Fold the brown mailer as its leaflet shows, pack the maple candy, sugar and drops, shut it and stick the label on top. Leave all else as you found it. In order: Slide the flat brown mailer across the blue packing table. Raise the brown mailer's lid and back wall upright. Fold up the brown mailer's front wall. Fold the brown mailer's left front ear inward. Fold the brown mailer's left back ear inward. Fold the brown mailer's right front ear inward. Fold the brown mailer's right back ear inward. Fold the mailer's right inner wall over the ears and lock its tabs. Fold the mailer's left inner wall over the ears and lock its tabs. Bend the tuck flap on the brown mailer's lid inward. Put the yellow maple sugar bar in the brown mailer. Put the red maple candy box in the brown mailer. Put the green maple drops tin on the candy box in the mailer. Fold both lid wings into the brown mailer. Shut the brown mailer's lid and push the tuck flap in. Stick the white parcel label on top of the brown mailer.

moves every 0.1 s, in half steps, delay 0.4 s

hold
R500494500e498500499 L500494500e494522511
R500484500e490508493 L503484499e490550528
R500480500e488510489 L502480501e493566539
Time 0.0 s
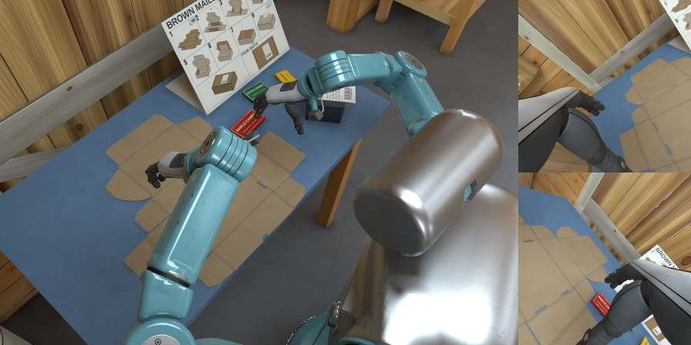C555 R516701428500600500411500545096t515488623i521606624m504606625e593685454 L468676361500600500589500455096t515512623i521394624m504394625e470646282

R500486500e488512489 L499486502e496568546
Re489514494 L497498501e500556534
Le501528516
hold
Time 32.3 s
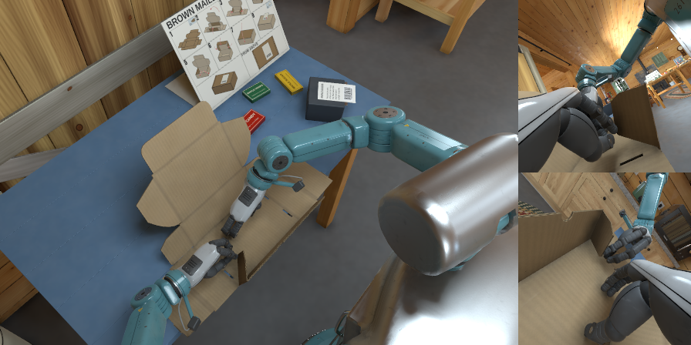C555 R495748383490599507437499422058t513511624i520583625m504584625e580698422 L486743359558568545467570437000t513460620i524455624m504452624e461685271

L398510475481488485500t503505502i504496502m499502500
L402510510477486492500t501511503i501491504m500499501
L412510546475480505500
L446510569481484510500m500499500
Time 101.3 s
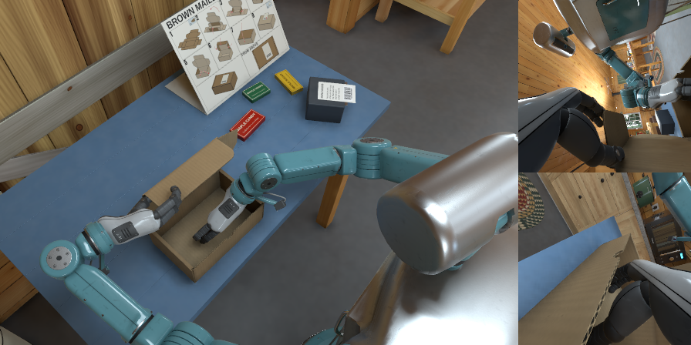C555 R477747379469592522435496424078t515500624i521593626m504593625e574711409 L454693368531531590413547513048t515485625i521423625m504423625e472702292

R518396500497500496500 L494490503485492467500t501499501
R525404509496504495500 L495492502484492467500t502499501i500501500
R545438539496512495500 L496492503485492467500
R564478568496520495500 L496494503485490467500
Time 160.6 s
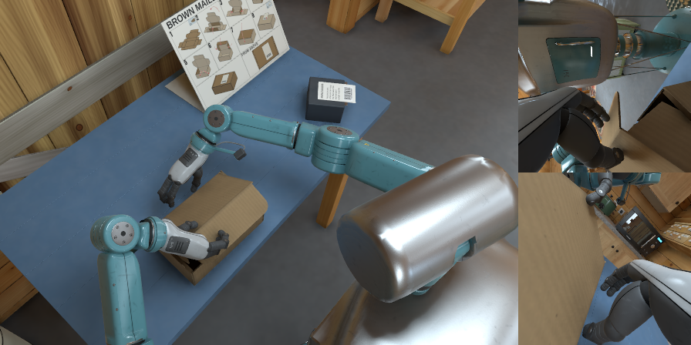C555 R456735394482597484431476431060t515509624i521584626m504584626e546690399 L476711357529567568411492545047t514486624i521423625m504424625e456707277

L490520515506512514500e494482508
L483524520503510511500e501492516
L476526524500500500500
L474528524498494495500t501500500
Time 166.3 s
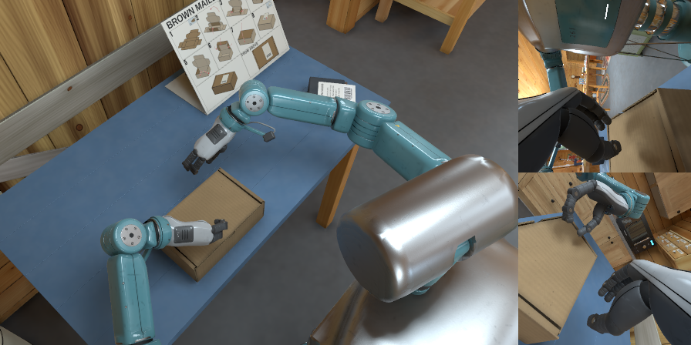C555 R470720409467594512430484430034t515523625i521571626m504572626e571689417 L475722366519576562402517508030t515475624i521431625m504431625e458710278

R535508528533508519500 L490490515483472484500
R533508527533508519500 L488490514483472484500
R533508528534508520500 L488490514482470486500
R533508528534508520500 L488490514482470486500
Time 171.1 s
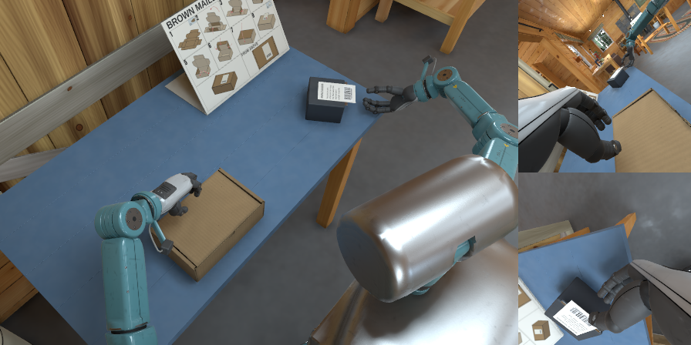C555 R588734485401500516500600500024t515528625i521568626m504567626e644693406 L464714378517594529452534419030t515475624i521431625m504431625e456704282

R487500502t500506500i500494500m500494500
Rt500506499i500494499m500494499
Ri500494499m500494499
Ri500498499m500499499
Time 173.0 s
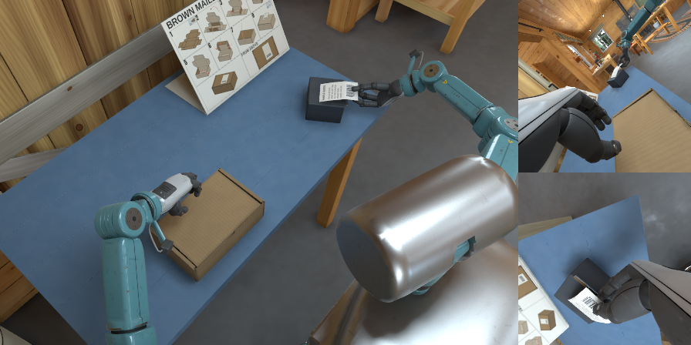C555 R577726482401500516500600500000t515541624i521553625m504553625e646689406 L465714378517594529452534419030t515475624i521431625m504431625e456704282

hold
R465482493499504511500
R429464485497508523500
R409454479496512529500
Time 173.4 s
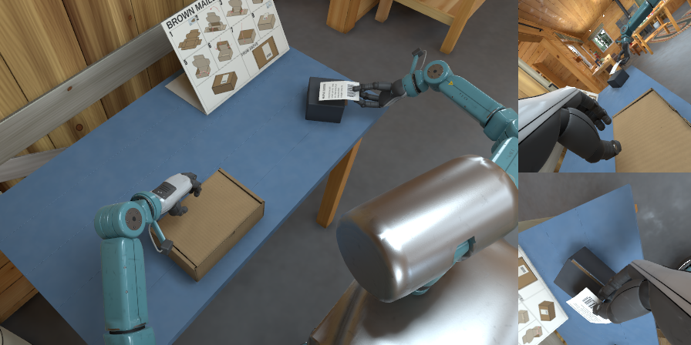C555 R576721477401500516500600500000t515541624i521553625m504553625e651687402 L464714378517594529452534419030t515475624i521431625m504431625e455703282

R405450479496512529500
R402450480496512529500
R400450479495512531500
R397456473492514532500
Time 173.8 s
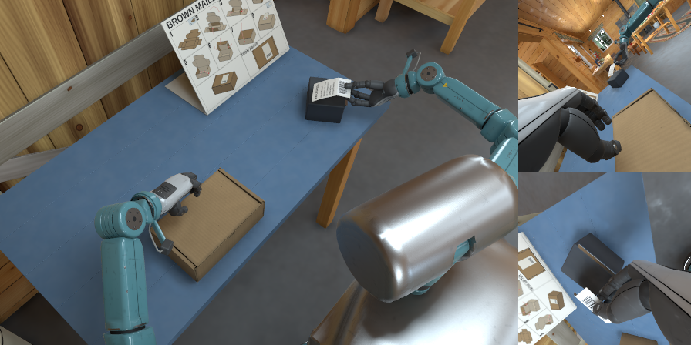C555 R566716475403490520490599499000t515541624i521553625m504553625e651688402 L464714378517594529452534419030t515475624i521431625m504431625e455703282

R398464467489514533500
R400480459486512531500
R404496450481510531500
R408508443477508531500
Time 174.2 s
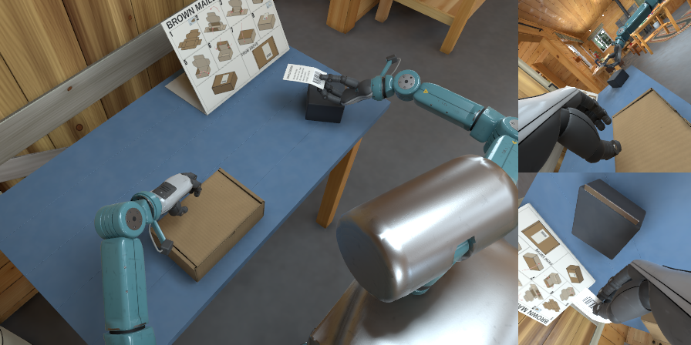C555 R546705471409470530468595497000t515541624i521553625m504553625e648688405 L464714378517594529452534419030t515475624i521431625m504431625e455703282

R411516437475508530500
R412518436478506525500
R411520433482506518500
R411518428486504504500
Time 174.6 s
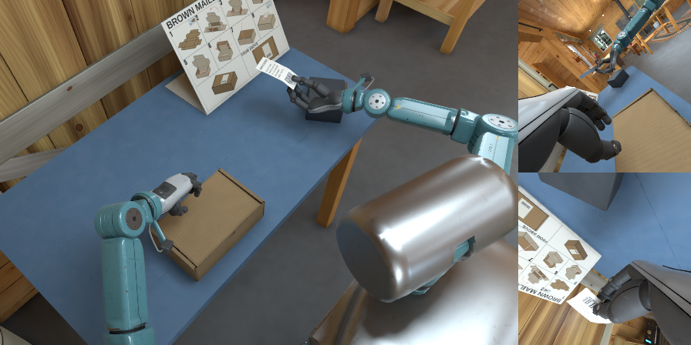C555 R526701462421455542446584490000t515541624i521553625m504553625e640691410 L464714378517594529452534419030t515475624i521431625m504431625e455703282

R412512427493502492500
R415508426501500480500
R417506425507500470500
R427506419508500463500
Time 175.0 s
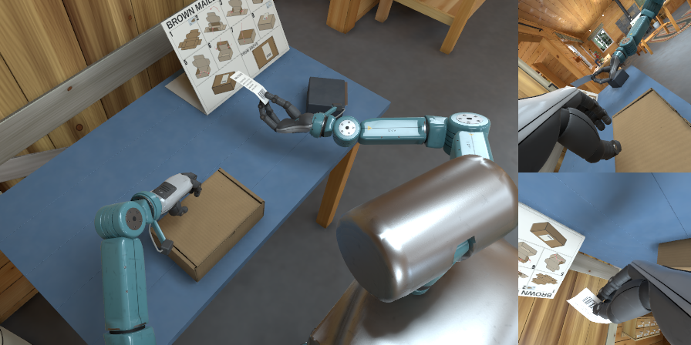C555 R507704449432450553433572481000t515541624i521553625m504553625e627695415 L464714378517594529452534419030t515475624i521431625m504431625e455703282

R440506412506502463500
R462510405504506462500t501503499i499497499
R482514400503508461500
R499518398500510462500
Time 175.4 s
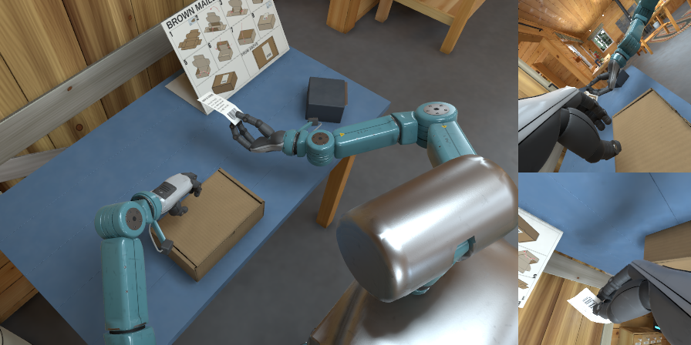C555 R489706433425460553445582484000t515541624i521553625m504553625e609693421 L464714378517594529452534419030t515475624i521431625m504431625e455703282

R507518400499512463500
R512518400499514463500
R512520400497516462500
R510518399499516463500
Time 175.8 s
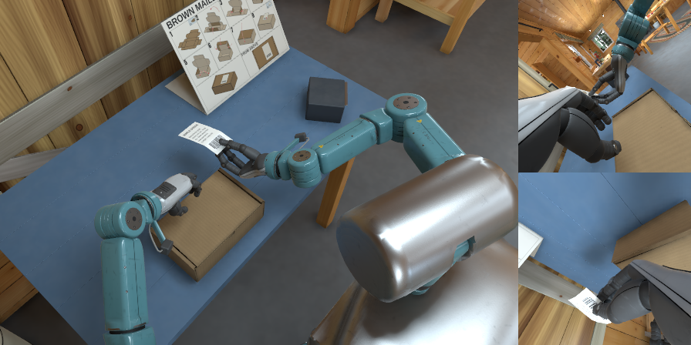C555 R482709412419480555469594488000t515540624i520553625m504553625e590689422 L464714378517594529452534419030t515475624i521431625m504431625e455703282

R508518403498516465500
R508514421497514471500
R507512440498510478500e438494454
R503506468e466488475
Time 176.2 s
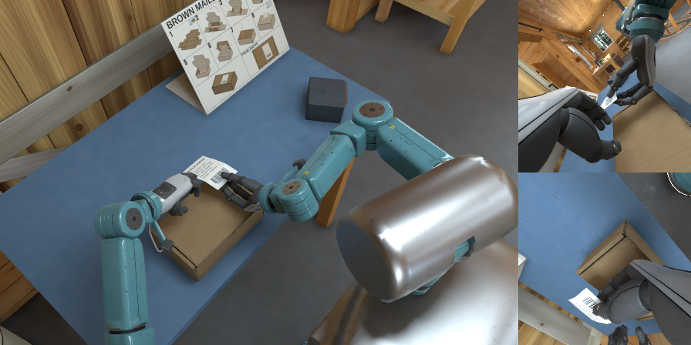C555 R485714391422502562495599490000t515540624i520553625m504553625e570689416 L464714378517594529452534419030t515475624i521431625m504431625e455703282

R501502489500502496500
hold
hold
hold
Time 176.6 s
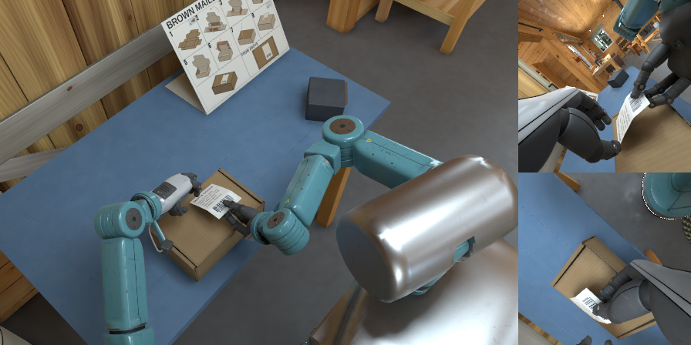C555 R487717376428517568513599489000t515540624i520553625m504553625e551690404 L464714378517594529452534419030t515475624i521431625m504431625e455703282

hold
R496512507498498499500 L511504506494500503500
R494524511496494495500 L519508512487500507500
R497522510492496494500 L526510516484500509500
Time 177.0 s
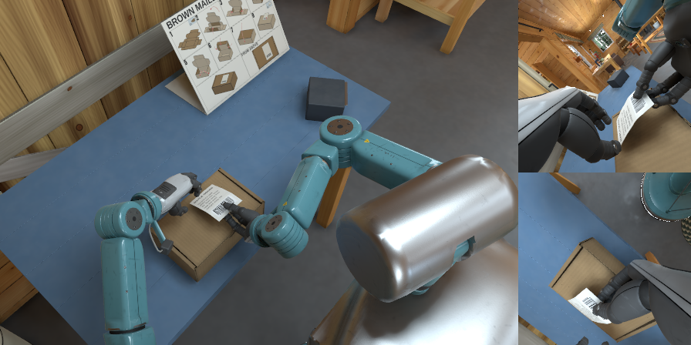C555 R487718375429518568514598489000t515540624i520553625m504553625e550689403 L464714378517594529452534419030t515475624i521431625m504431625e455703282

R498514504493498492500 L527510517481500510500
R499506502493498492500 L529510518480500512500
R499504502491498491500 L529512518483500511500
R499504502491500491500 L528516515483500511500
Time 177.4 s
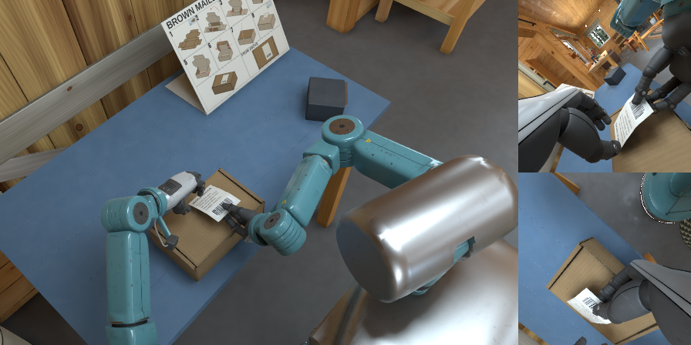C555 R486721377428520566516598487000t515540624i520553625m504553625e551689404 L467715380514596524451528418030t515475624i521431625m504431625e455702284

R498504499492500489500e497486501 L527518512484500509500
R499502497494500490500e495478504 L525522509485500508500
R500502500493500492500 L522526505487500507500
R500504500491500491500 L513518500493500505500
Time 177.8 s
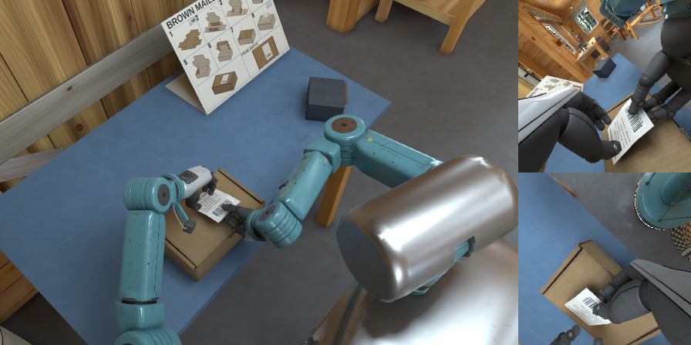C555 R486723377429529564522596482000t515540624i520553625m504553625e552690405 L473717383506599511449512415030t515475624i521431625m504431625e456698291

R499502502491500491500 L504506500
R500502500493500492500
R500504500493500492500
R500504500494500490500
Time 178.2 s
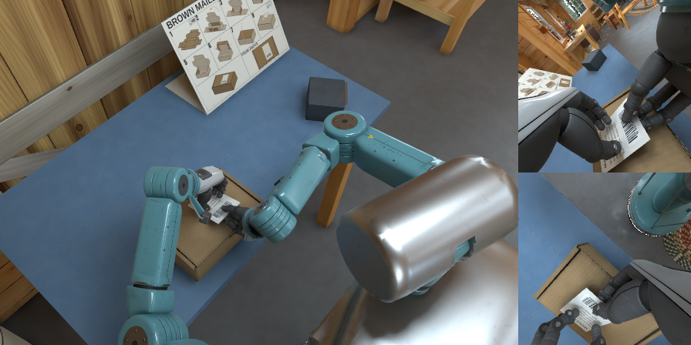C555 R486723377431537562529593477000t515540624i520552625m504553625e552687405 L477722384500600500449500414030t515475624i521431625m504431625e459696297

R500502500493500492500
R500500500496500495500
hold
hold
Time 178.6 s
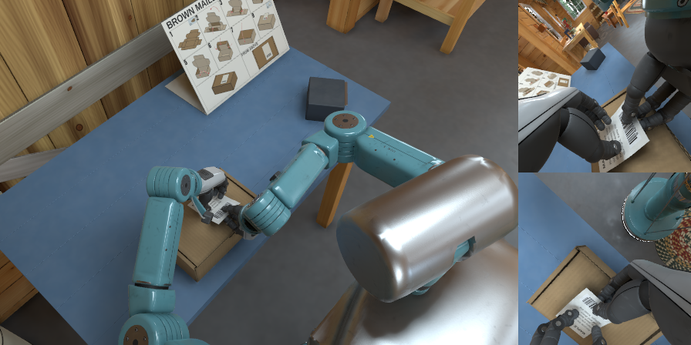C555 R486724377434545560535589472000t515540624i520552625m504553625e552687406 L477723384500600500449500414030t515475624i521431625m504431625e459696297

hold
Rt500502499i500498499 L502506501
Rt500501500i500499500m500499500 L503512499
R497500501t500499500i500501500m500501500 L503516499
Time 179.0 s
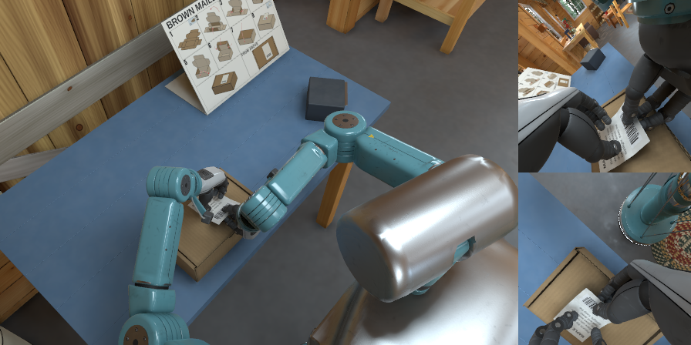C555 R486725377435548559538588470000t515540624i520552625m504553625e552687405 L477723384500600500449500414030t515475624i521431625m504431625e459696297

Rt500498500i500502500m500502500 L501516498
R496498503t500497500i500503500m500503500 L502518496
R498498504t500497500i500504500m500504500 L504520497
R498498504t500493500i500509500m500507500 L504520497
Ri500509500 L501520498
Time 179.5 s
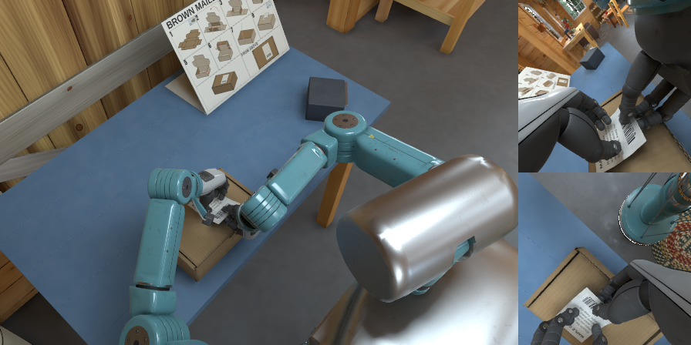C555 R486725377435548559538588470000t515540625i520553625m504553625e552687405 L478725384500600500449500414030t515475624i521431625m504431625e459698297

R497498501i501508500 L498516499
R500496500m500501500e499490502 L498516499t499501500
R500492500i501500500e498482504 L498516499
R503488499i500497500e497478505 L498518499
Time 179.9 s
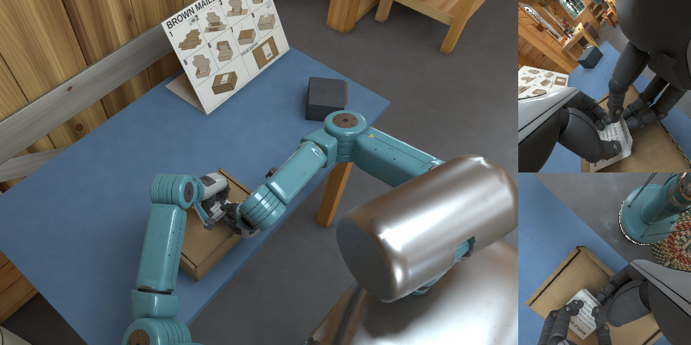C555 R486725377435548559538588470007t515536624i520558625m504558625e552687405 L478728383500600500448500414030t515475624i521431625m504430625e460700296

R504482497e495474504
R505478496i500496500m500496498e496472503 Lt500498500i500501500
R508476493i500495499m500494498e496472503 Lt500493499i500503500m500501500
R514474487i499493499m500493497e496470503 Lt500489498i500506499m500502500
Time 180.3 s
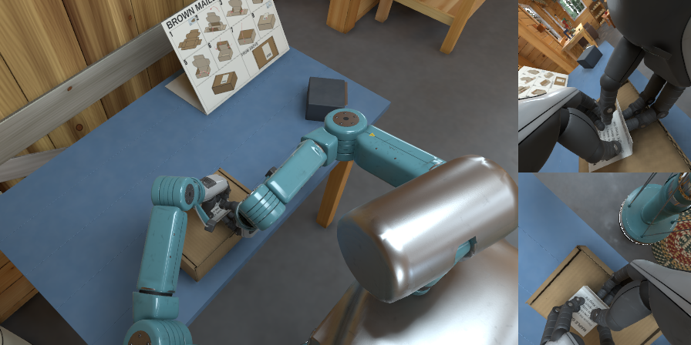C555 R486724377435548559537588470019t515532624i521566625m504565626e551685406 L479729383500600500448500414030t516476624i521431625m504431625e460700296

R518476482i499491498m500491497e496468503
R522476480i499490498m500490496e496472500 Lm500502500
R517482484i500490497m501488495 Lt499498500i500501500m500500501
Rm501487494 Lt499503501i500498501m500498501
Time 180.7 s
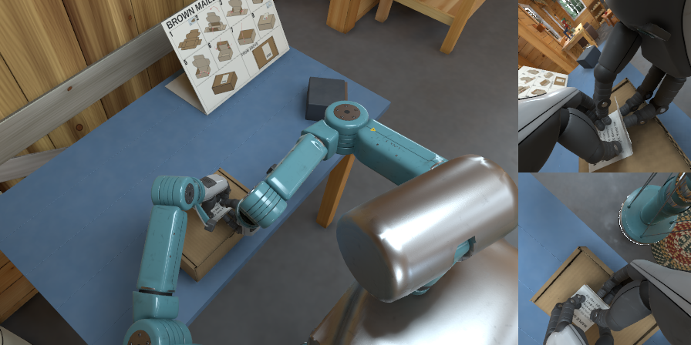C555 R486721377435548559537588470021t515531624i522568627m504568627e551680407 L479729383500600500448500414030t516476624i521431625m504431625e460700296

Ri500501500m501493496 Lt499505501i500497501
Ri500504501m500503501 Li500496501m500497501
R497502501i500505501m500505503 Lt498506501
Lt498507501i500495501
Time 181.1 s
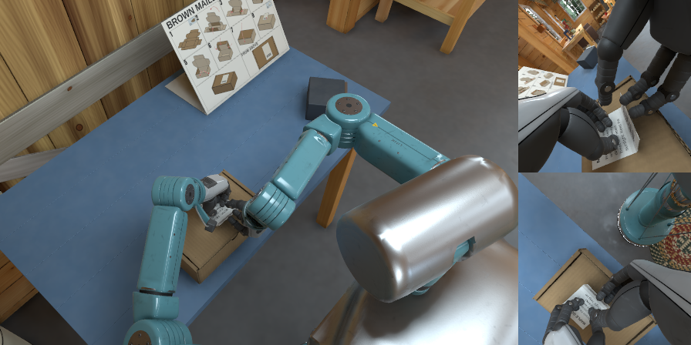C555 R490717374435548559537588470016t515531624i521559625m503565627e550675407 L479730383500600501448501414016t517467622i521437624m504435624e460701296

R497502501m500502501 Lt499507502
R497504501 Lt499506502
Lt499506502m500497502
hold
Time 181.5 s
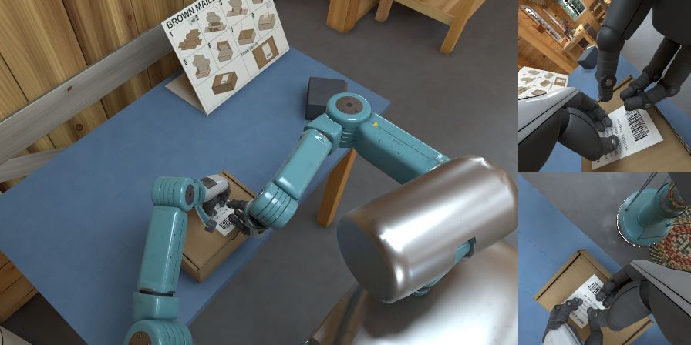C555 R490716374435548559537588470014t515531624i521561625m504560624e550675407 L479729383500600501448501414017t517467622i521437624m504435624e460701296

Li500496501
hold
R511498510 L496508498
R534492522 L496490498
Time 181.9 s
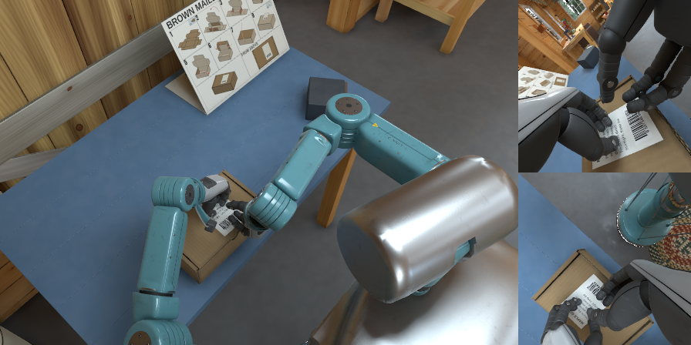C555 R490717373435548559537588470016t515531624i521562625m504562625e550675407 L479729383500600501448501414019t517468623i521435624m505434624e460701296

R553488537 L489484508
R562486549 L480486526500502500500t499503500m500498500
R562486558 L479502527i500499500
R558488567 L487520516500502500500
R556488570 L495526504
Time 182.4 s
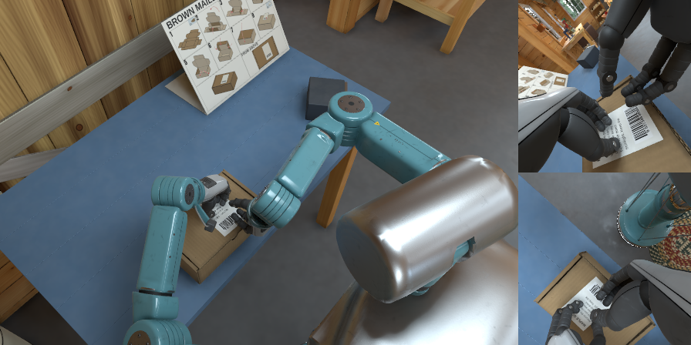C555 R493716375435548559537588470016t515531624i521562625m504562625e553675409 L479729383500600500448500414025t516472624i521432625m505432625e460700296

R556488570 L500520500
R550490565 L498522499m499499501
R540492553 Li500500501
R525496534 L499512497t500500501i500499501
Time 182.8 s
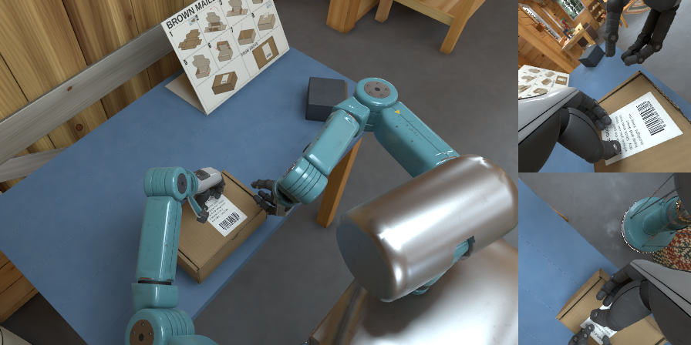C555 R506713387435548559537588470016t515531624i521562625m504562625e568673419 L475729387500600500447500415030t515475624i521431625m505431625e461698300

R509498516 L500494496
L514486482m500498501
L537486465
L543502462
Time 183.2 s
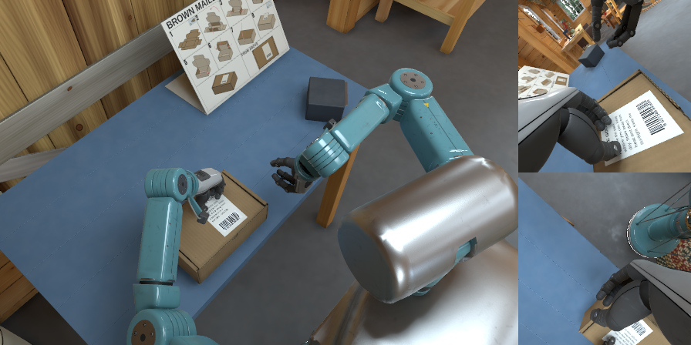C555 R516711400435548559537588470016t515531624i521562625m504562625e587672424 L475729388500600500447500415030t515476624i521432625m504432625e461698300

L526522477m500501500
L507528495
L500520500
L498520499
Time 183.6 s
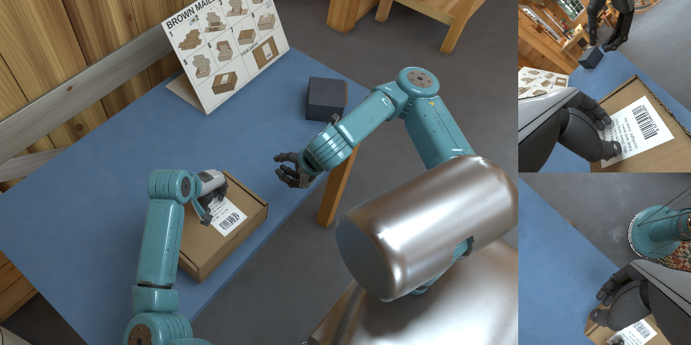C555 R518710402435548559537588470016t515531624i521562625m504562625e589672425 L479727384500600500447500415031t515476625i521431626m504430626e460699297

hold
L499512497
L500494496t500499499m501499500
L516484483i500500499
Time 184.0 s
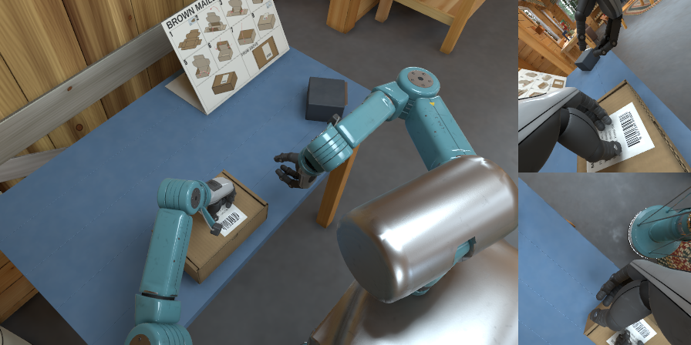C555 R518710402435548559537588470016t515531624i521562625m504562625e589672425 L482729381500600501447500415031t515476625i521431626m504431625e460702295

L538484466e490502477
L543502462
L523522478i500500501
L505528494t500500501i500500501m499500500
L500520500
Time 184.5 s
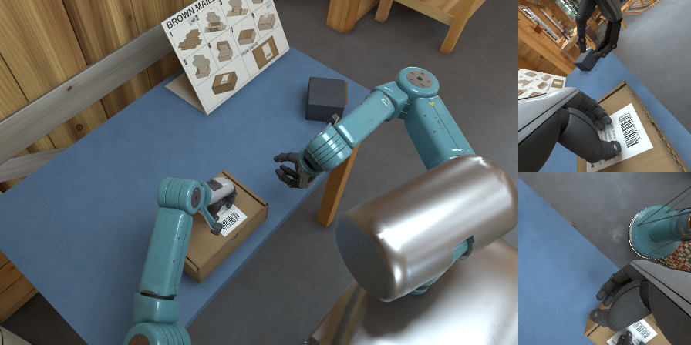C555 R518711403435548559538588470016t515531624i521562625m504562625e589672425 L483728380500600500447500415030t515475624i521431626m504430625e459702294

hold
Li500499500
hold
L498516499
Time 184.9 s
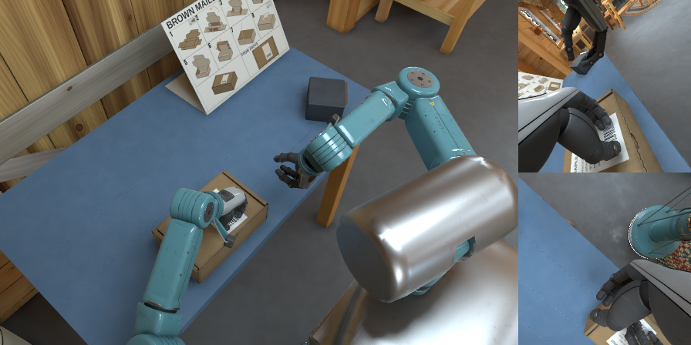C555 R518710402435548559537588470016t515531624i521562625m504562625e589672425 L489730375500600501447501415030t515476624i521432625m505431625e459704290

Lt501501500
hold
Li501498500
R499500502
Lm501500501
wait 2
R503498508t500494500i500506500m500506500 L497492496t501508500i500492500m500492501
R504494514t500489500i500511500m500511500 L493470492t500516500i499485500m500484501
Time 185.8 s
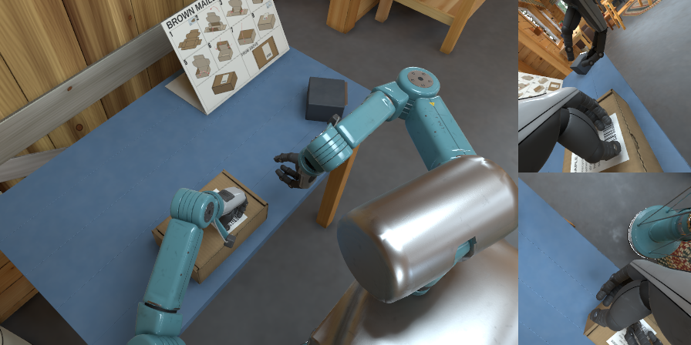C555 R518710402435548559537588470016t515531624i521562625m504562625e589672425 L489730375500600500447500415030t515475624i522430625m504431625e459704290

R507490517t500484500i500516500m500516500 L481448476t500519500i499483500m500479500
R508490520t500482500i500517500m500517500 L468442458t499517500i499485500m500483499
R508488523t500481500i500518500m500518500 L453450439t500510500i500491500m500491499
R509488525t500485500i500514500m500514500 L445462428
R510488523t500491500i500508500 L443468425t500501500
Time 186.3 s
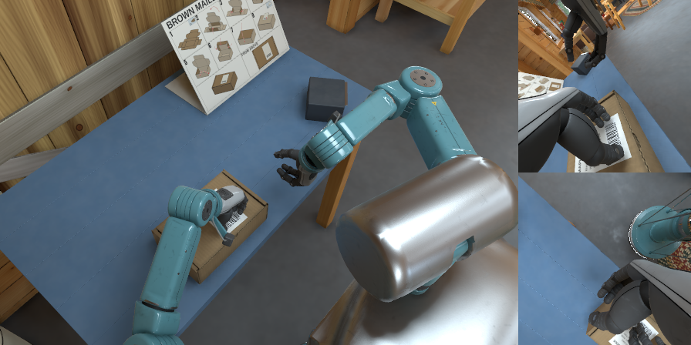C555 R518710404435548559537588470030t515524624i521570625m504570625e591671425 L488726374500600500447500415051t516486624i521420625m504420626e458703290

R509490521 L443468425
R507492517 L443470425
R504494514 L445472428
L454476442
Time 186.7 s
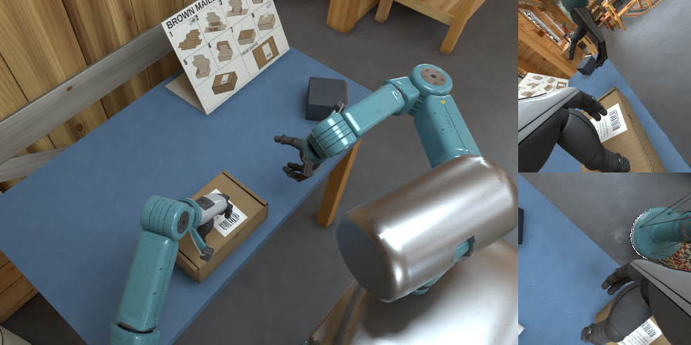C555 R520707409435548559537588470071t515504625i521590625m504590625e596670425 L478716360500600500447500415076t515499624i521408625m504408625e452699280

R501500503 L466482457
L483492477
L495498493
hold
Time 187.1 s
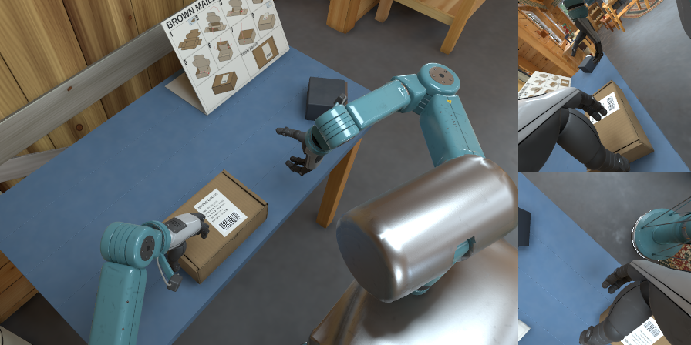C555 R522705412435548559538588470075t515501625i521592625m504592625e599669426 L466709345500600500447500415076t515498624i521408625m504408625e448695265

hold
hold
hold
R501500498
hold
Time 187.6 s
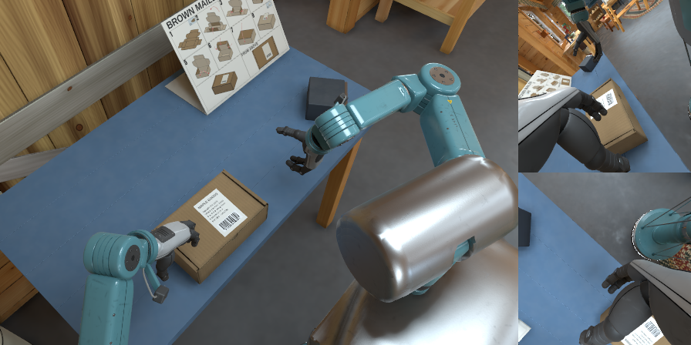C555 R522705413435548559537588470075t515501625i521592625m504592625e600669426 L463708341500600500447500415076t515498624i521408625m504408625e447694260

hold
hold
hold
hold
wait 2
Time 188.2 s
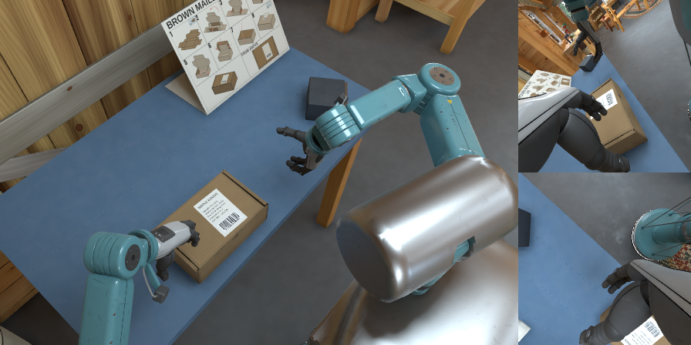C555 R522705412435548559537588470075t515501625i521592625m504592625e600669426 L463708341500600500447500415076t515498624i521408625m504408625e447694260

hold
hold
hold
hold
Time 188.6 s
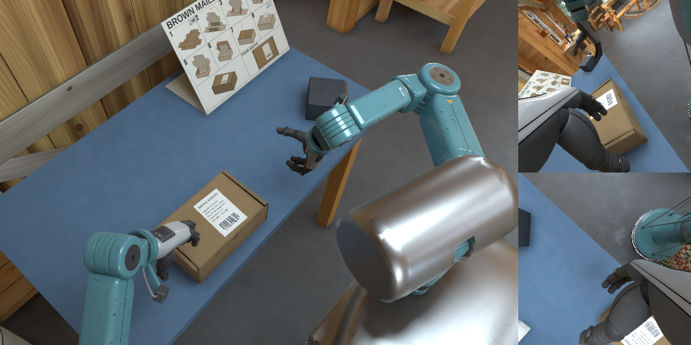C555 R522705412435548559537588470075t515501625i521592625m504592625e600669426 L463708341500600500447500415076t515498624i521408625m504408625e447694260

hold
hold
hold
hold
